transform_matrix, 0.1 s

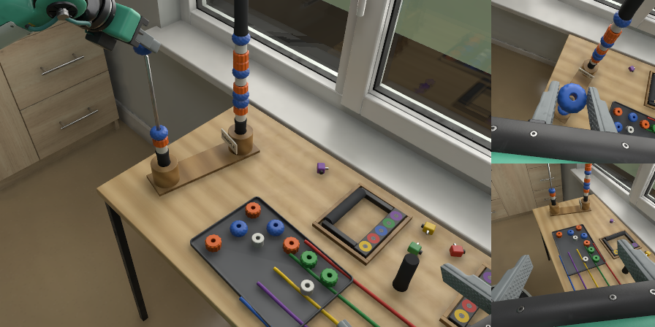R 434 -220 393, 43 79 -44, 90 -40 16, 110. L 617 373 363, 66 7 -75, 12 -99 1, 36. Base. Camera 160 -249 817, 54 45 -71, 65 -76 1
right matrix: 0.052 0.903 0.426 0.434 0.466 -0.399 0.790 -0.220 0.883 0.157 -0.442 0.393; gripper: 0.110
left matrix: 0.740 0.123 0.662 0.617 0.097 -0.992 0.075 0.373 0.666 0.009 -0.746 0.363; gripper: 0.036
base: 0.000 0.000 0.000

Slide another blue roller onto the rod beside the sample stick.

right matrix: 0.053 0.904 0.425 0.434 0.467 -0.399 0.789 -0.220 0.883 0.156 -0.443 0.394
left matrix: 0.739 0.123 0.662 0.617 0.098 -0.992 0.075 0.373 0.667 0.009 -0.745 0.355; gripper: 0.000
